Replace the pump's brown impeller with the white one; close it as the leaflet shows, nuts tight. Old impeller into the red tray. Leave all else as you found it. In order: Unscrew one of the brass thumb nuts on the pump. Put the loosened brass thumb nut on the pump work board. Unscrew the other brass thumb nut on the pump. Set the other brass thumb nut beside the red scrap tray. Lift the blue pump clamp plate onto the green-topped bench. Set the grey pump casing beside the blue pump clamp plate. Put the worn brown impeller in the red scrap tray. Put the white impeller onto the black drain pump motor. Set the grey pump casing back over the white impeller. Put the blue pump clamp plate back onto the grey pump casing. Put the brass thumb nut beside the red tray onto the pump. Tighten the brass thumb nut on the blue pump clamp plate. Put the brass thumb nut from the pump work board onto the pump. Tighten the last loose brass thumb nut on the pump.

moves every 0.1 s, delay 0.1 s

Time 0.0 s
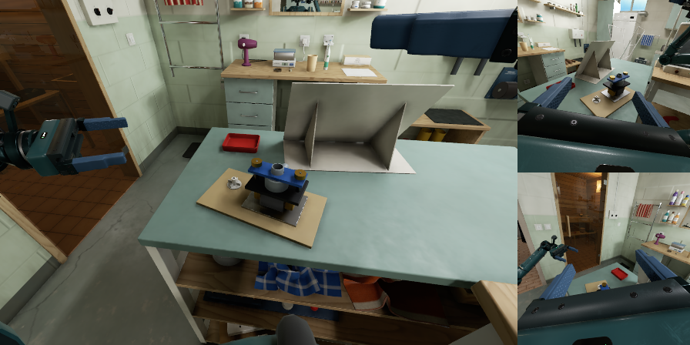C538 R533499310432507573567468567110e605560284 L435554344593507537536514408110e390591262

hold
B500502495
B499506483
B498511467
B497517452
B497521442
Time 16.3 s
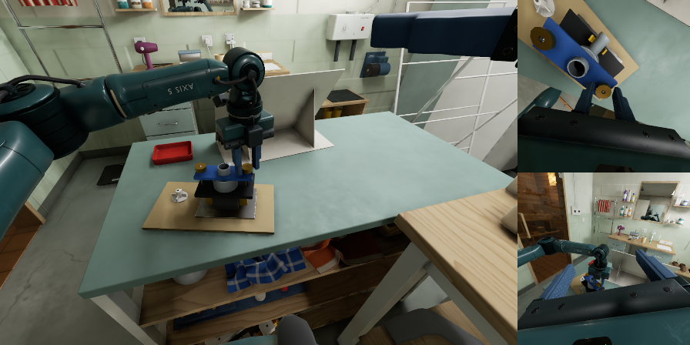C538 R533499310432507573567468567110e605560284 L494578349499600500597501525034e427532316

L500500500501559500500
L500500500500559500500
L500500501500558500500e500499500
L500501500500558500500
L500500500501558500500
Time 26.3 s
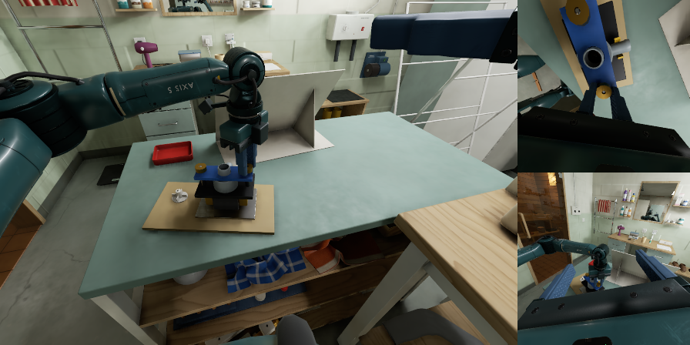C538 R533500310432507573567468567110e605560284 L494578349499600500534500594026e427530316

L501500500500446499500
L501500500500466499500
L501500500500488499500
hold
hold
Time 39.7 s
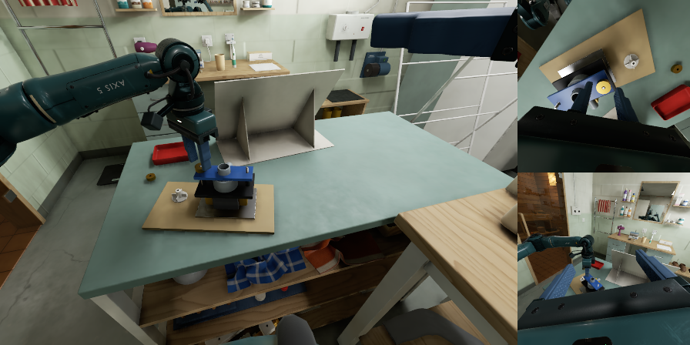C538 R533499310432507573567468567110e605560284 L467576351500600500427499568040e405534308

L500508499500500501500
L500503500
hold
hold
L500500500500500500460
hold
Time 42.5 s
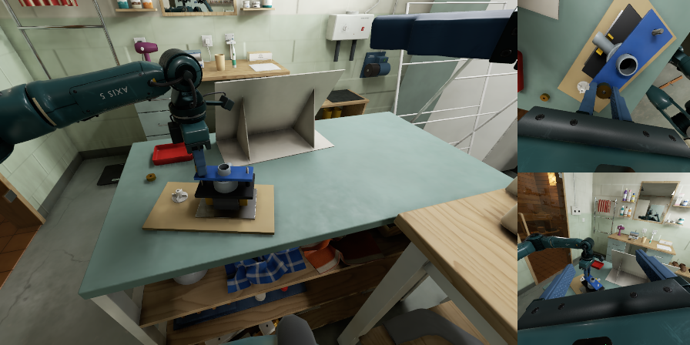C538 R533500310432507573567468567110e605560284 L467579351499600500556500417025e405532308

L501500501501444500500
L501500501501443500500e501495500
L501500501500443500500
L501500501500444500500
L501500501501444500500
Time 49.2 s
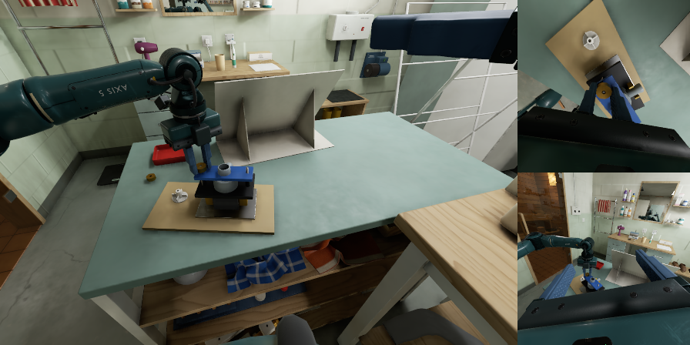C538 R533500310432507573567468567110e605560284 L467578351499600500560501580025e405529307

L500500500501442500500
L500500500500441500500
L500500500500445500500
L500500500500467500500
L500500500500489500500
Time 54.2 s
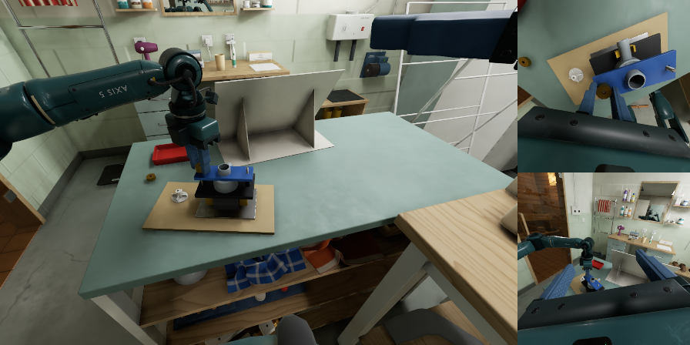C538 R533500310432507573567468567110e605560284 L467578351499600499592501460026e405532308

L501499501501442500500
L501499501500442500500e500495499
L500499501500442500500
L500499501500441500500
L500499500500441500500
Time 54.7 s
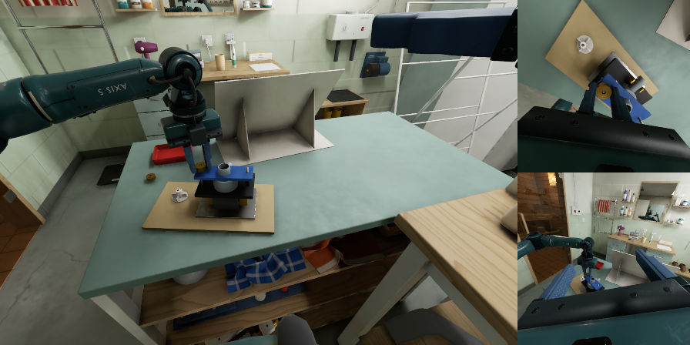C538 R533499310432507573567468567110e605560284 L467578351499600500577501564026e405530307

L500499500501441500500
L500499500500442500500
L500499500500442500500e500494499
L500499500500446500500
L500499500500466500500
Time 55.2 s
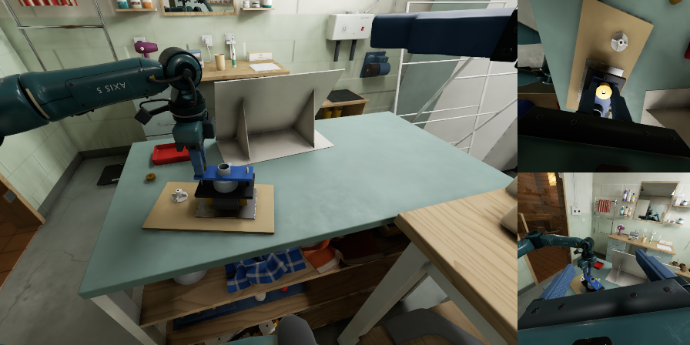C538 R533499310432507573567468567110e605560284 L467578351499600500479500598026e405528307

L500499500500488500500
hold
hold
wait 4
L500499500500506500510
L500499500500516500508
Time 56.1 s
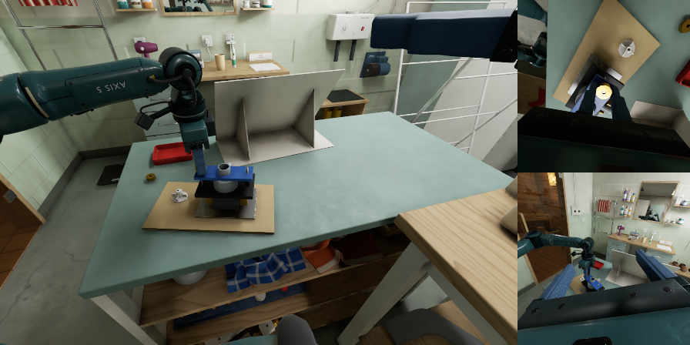C538 R533499310432507573567468567110e605560284 L467578351499600500472500596029e405528307

L500499500500534500500
L500500500500550500500
L500501500500557500500
L500501500500558500500
L500500500501558500500e500500500
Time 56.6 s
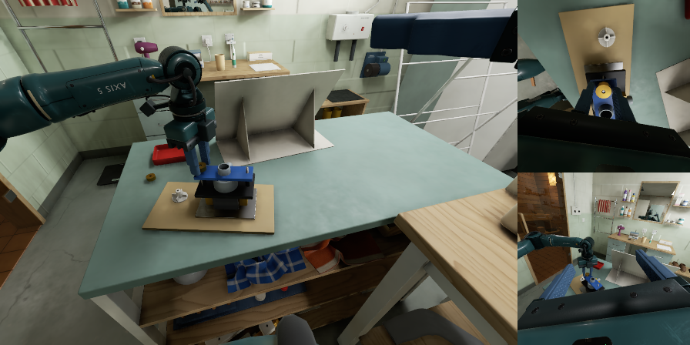C538 R533499310432507573567468567110e605560284 L467578351499600500557501582034e405530307

L500499500501558500500
L500500500500558500500
L500501500500558501500
L500500500500558500500
L500500499500558500500
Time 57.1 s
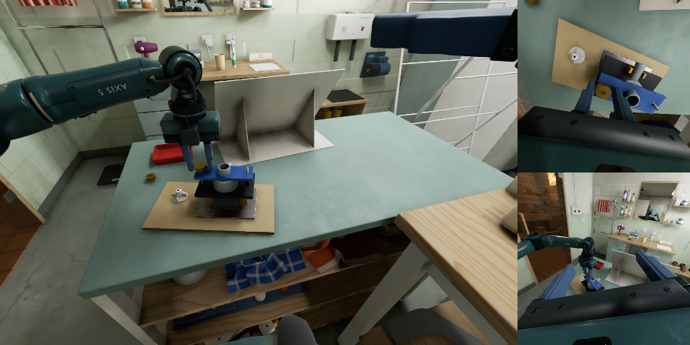C538 R533499310432507573567468567110e605560284 L467578351499600500599501485034e405531308

L500500500500558500500e500500500
L500500500500559500500
L500500500500559500500
L499500500500559500500
L500500500500559500500
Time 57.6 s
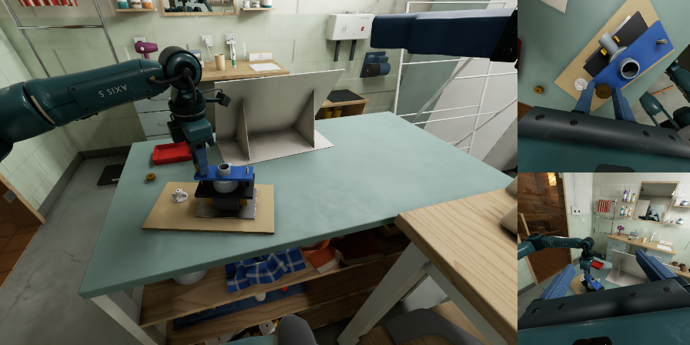C538 R533499310432507573567468567110e605560284 L467578351499600500530500404034e405532308

L500500500500558500500
L500500500500559500500e500499500
L500500500500559500500
L500500500500558500500
L500500500500558500500
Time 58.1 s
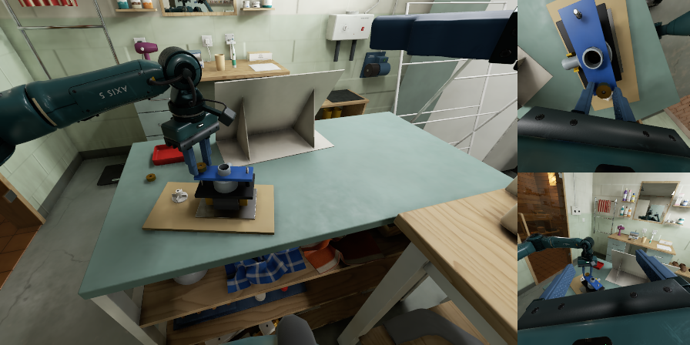C538 R533500310432507573567468567110e605560284 L467578351499600500427499431034e405533308

L500500500500558500500
L500500500500554500500
L500500500500534500500
L500500500500512500500
hold
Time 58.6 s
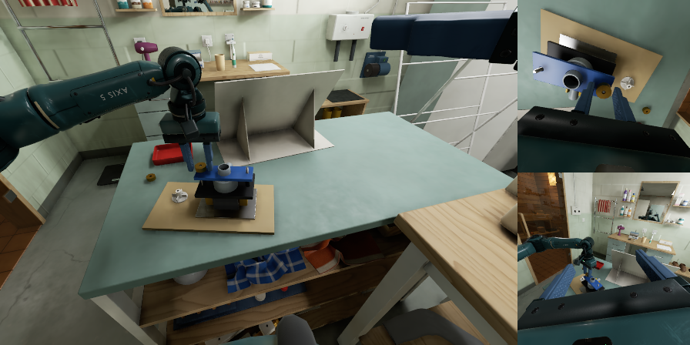C538 R533500310432507573567468567110e605560284 L467578351499600500400499499034e405535308

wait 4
L500501500
hold
hold
hold
L500500500500493500466
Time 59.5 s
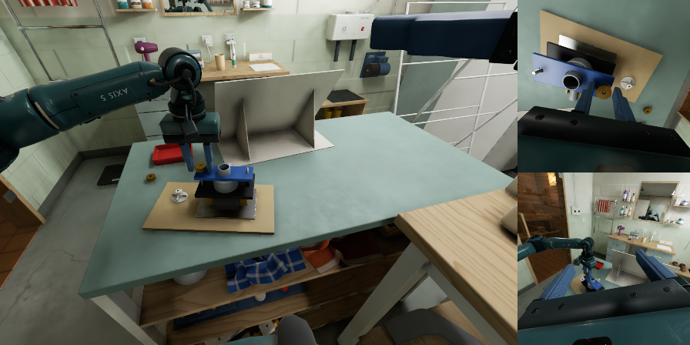C538 R533500310432507573567468567110e605560284 L467578351499600500400499499034e405535308

L500500500500484500500e499496499
L500500500500467500500
L500499500500450500500
L500499500500443500500
L500499500500442500500
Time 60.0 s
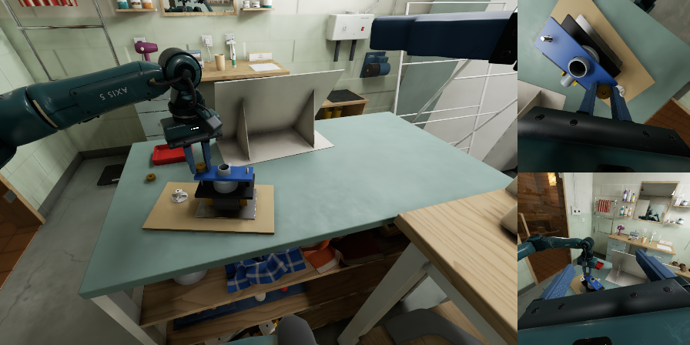C538 R533500310432507573567468567110e605560284 L467578351499600500425499434025e405534308

L500499500500442500500
L500499500500441500500e501495500
L500499500500441500500
L500499500500441500500
L500499500500442500500
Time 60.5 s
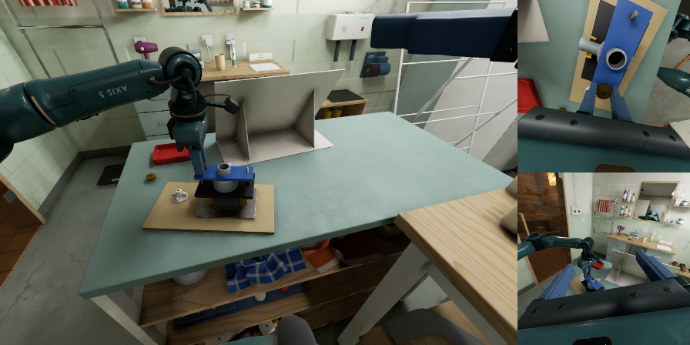C538 R533499310432507573567468567110e605560284 L467578351499600500527500404025e405532308

L500499500500442500500
L500499500500441500500
L500500500500441500500e501495500
L500500500500441500500
L500499500500442500500
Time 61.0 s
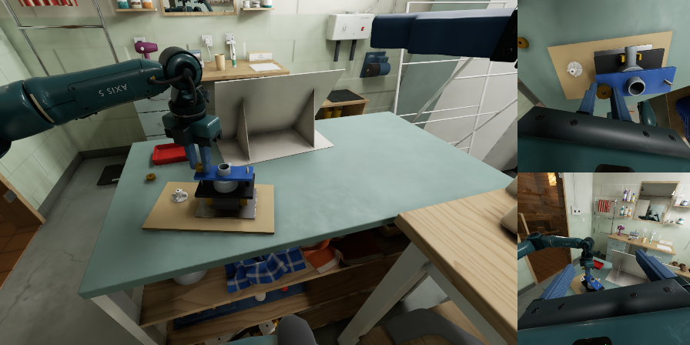C538 R533499310432507573567468567110e605560284 L467578351499600500598501481025e405531308

L500499500500442500500
L501499500500441500500
L501499500500441500500
L501499500501441500500
L501499500501442500500e500494499
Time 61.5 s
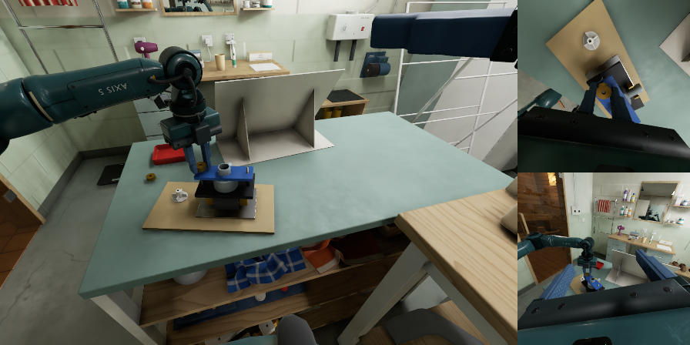C538 R533499310432507573567468567110e605560284 L467578351499600500560501580025e405530307

L501500500500443499500
L501500500500441499500
L501499500500446500500
L501500500500467500500
hold
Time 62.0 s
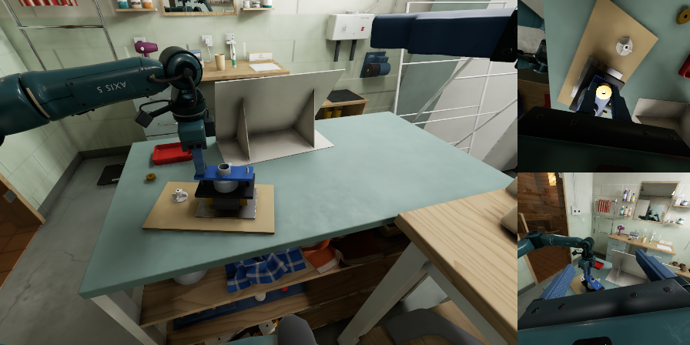C538 R533499310432507573567468567110e605560284 L467578351499600500470500595025e405528307

L501500500500498500500
hold
hold
L501500500500507500510
L501500500500517500509
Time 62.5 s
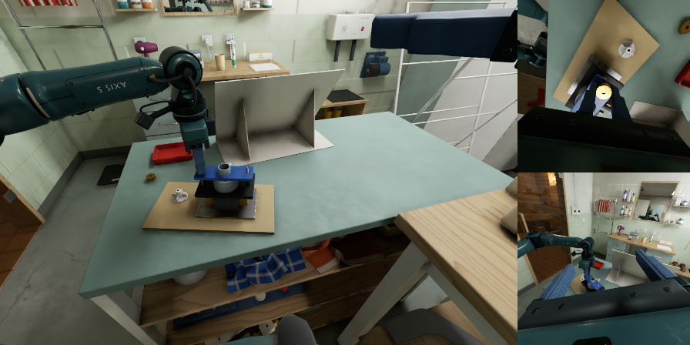C538 R533499310432507573567468567110e605560284 L467578351499600500471500596029e406528307

L500500500500534500500
L499500500500550500500
L499500500500558500500e498501499
L500500500500558500500
L500500500500559500500
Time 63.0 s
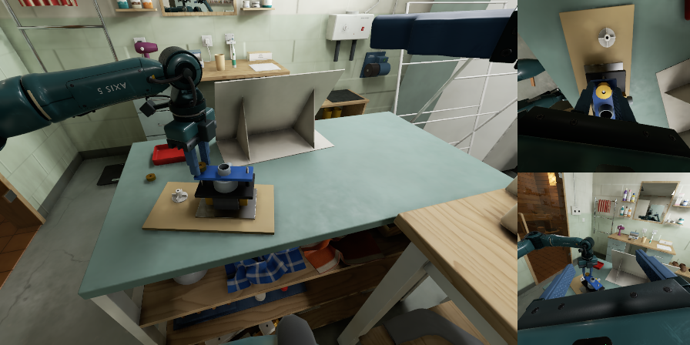C538 R533500310432507573567468567110e605560284 L467578351499600500557501582034e405530307

L500501500500558500500
L500500500500559500500
L500500500500559500500e500501500
L500500500500558500500
L500500500500558500500
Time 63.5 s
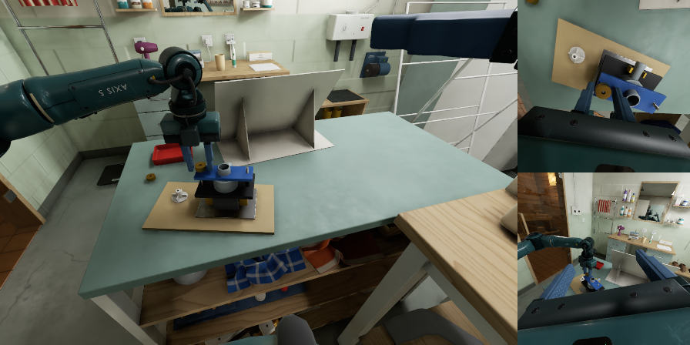C538 R533499310432507573567468567110e605560284 L467578351499600500599501484034e405531308

L500500500500558500500
L500500500500558500500
L500500500500558500500e500499500
L500500500500558500500
L500500500500558500500
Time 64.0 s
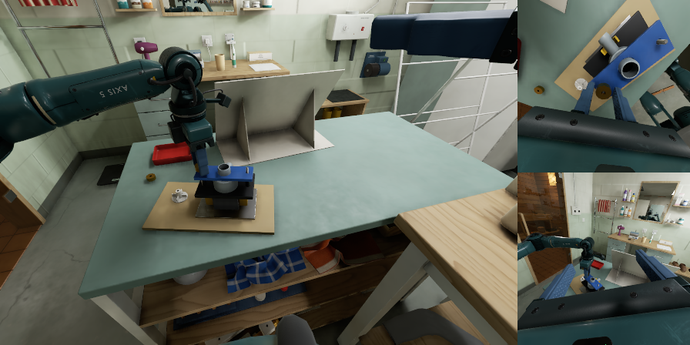C538 R533500310432507573567468567110e605560284 L467578351499600500530500405034e405532308

L500500500500559500500
L500500500500559500500
L500500500500559500500
L500500500500558500500
L500500500500557500500e500500500
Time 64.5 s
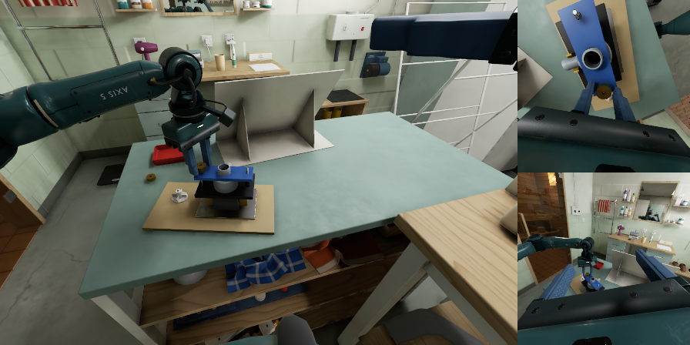C538 R533500310432507573567468567110e605560284 L467578351499600500427499431034e405534308

L499500500500558500500
L500500500500555500500
L500500500500533500500
L500500500500511500500
hold
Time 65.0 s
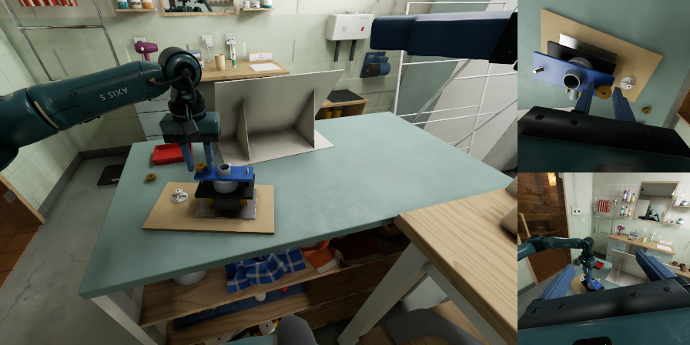C538 R533500310432507573567468567110e605560284 L467578351499600500400499499034e405534308

hold
L500500500500493500466
L500500500500484500500
L500500500500467500500
L500500500500450500500e499496499
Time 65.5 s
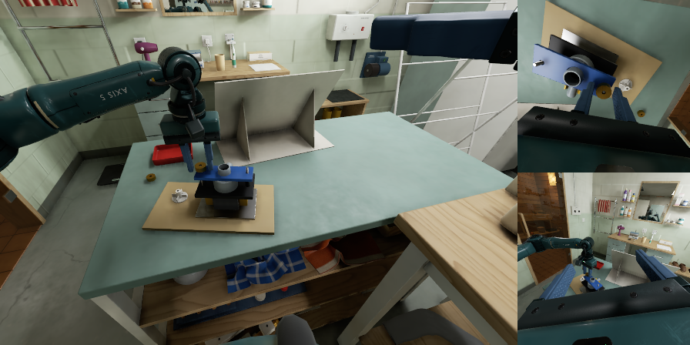C538 R533500310432507573567468567110e605560284 L467578351499600500404499472034e405534308

L500500500500443500500
L500500500500441500500
L500500500500442500500
L500500500500442500500
L500500500500441500500
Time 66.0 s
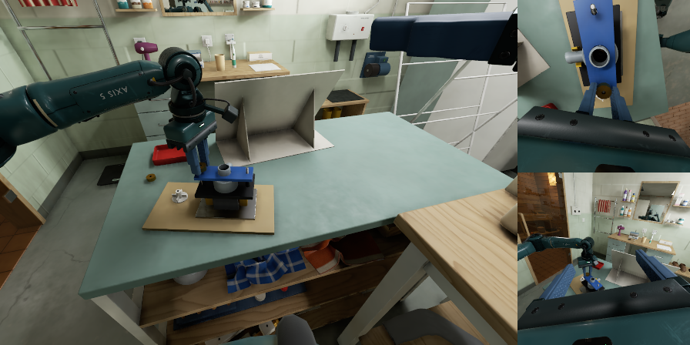C538 R533500310432507573567468567110e605561284 L467578351499600500482500402026e405533308

L500500500500441500500e501495500
L500500500500442499500
L500500500500442499500
L500500500500442500500
L500500500500441500500
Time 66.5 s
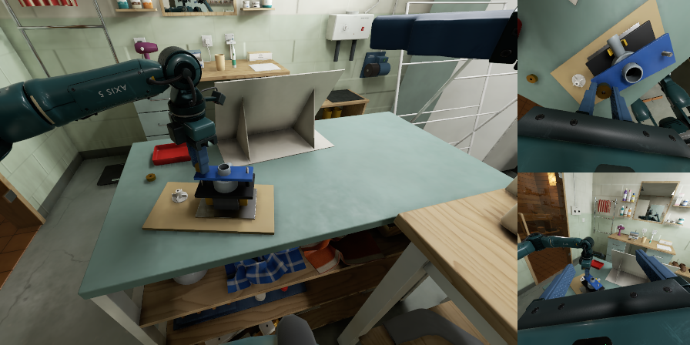C538 R533500310432507573567468567110e605560284 L467578351499600500580501440026e405532308

L500500500500441500500
L500500500500442500500e500494499
L500500500500442500500
L500500500500442500500
L501500500500442500500
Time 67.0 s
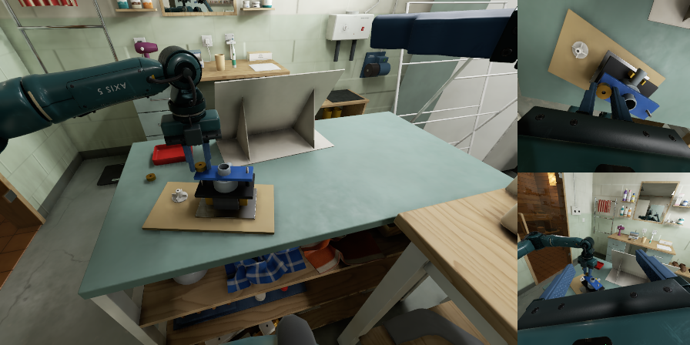C538 R533499310432507573567468567110e605560284 L467578351499600500589501546026e405530307

L501500500500442500500
L501500500500441499500
L501500500500441499500
L501499500500441500500e500494499
L501498500500446500500
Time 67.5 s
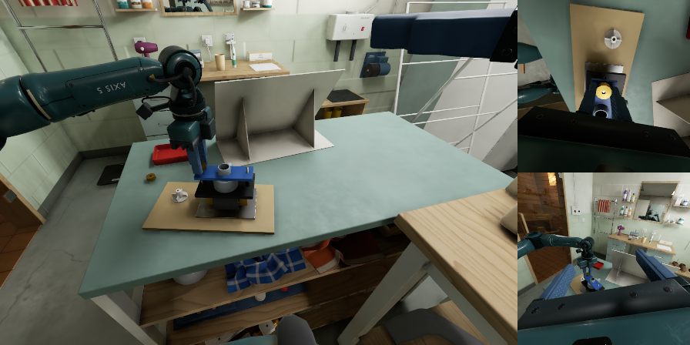C538 R533500310432507573567468567110e605560284 L467578351499600500497500600026e405528307

L501498500500467500500
L501498500500489500500
hold
hold
L501498500501507500510
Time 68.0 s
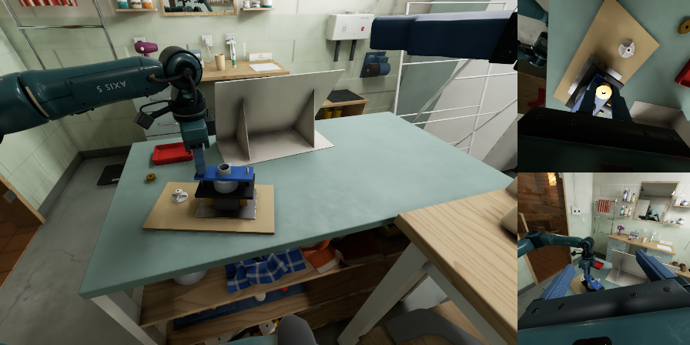C538 R533500310432507573567468567110e605560284 L467578351499600500468500595026e405528307

L501498500501517500508
L500499500500534500500
L499501500499550500500
L499501500500557500500
L500501500500558500500
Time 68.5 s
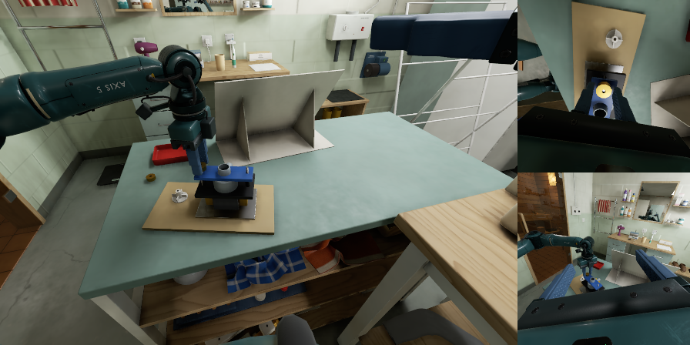C538 R533500310432507573567468567110e605560284 L467577351499600500537500593034e405529307

L500501500500558500500
L500500500500559500500e500500500
L500501500501558500500
L500501500501554500500
L499501500500534500500
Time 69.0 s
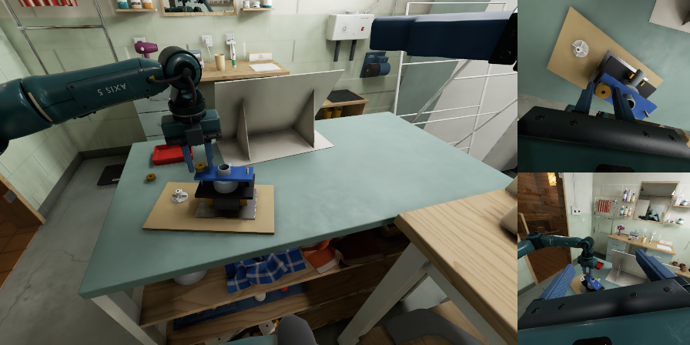C538 R533500310432507573567468567110e605561284 L467578351499600500600501510034e405531308

hold
L500499500
L501499500500500500500
hold
L500500500500499500466
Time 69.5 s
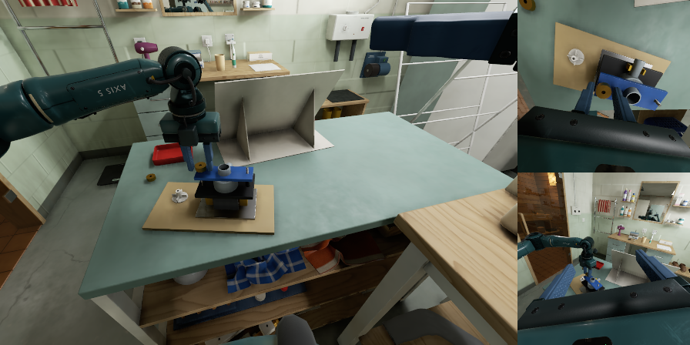C538 R533500310432507573567468567110e605561284 L467578351499600500600501499034e405531308

L500500500500493500500
L500500500500484500500
L500500500500467500500
L500500500500450500500
L500500500500443500500e500495499
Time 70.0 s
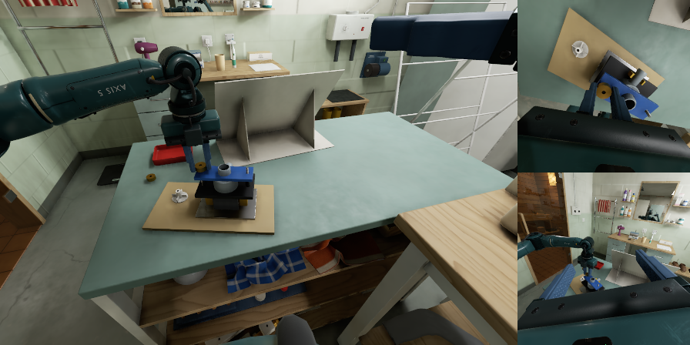C538 R533500310432507573567468567110e605561284 L467578351499600500588501547025e405531307

L500500500500442500500
L500500500500442500500
L500500500500442500500
L500499500500442500500
L501498500500446500500
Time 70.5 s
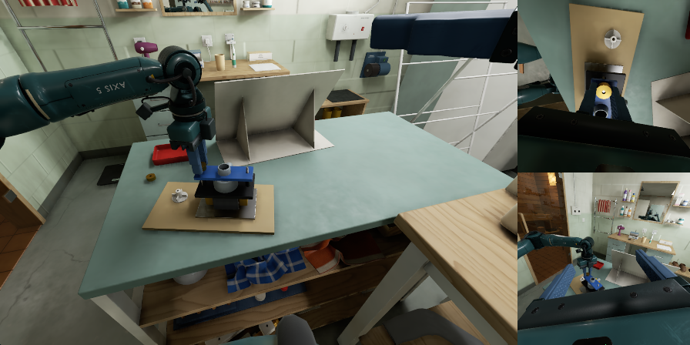C538 R533500310432507573567468567110e605560284 L467577351499600500498500600025e405529307

L501498500500466500500
L500499500
L500499500500498499500
hold
hold
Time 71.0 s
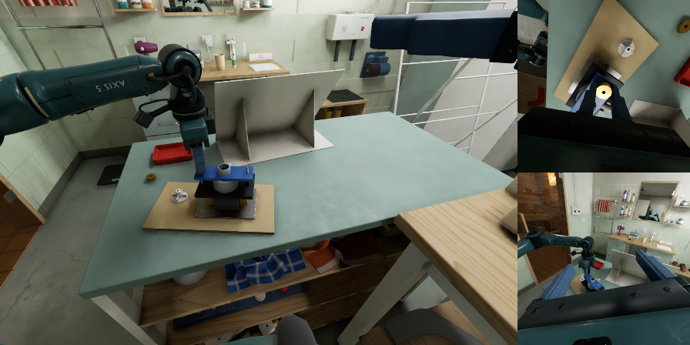C538 R533500310432507573567468567110e605560284 L467577351499600500468499595025e405528307

L500490500e501492499
L500480500500501500500
L498473503500502500500
L494472509500505500500
L486482527500513500500
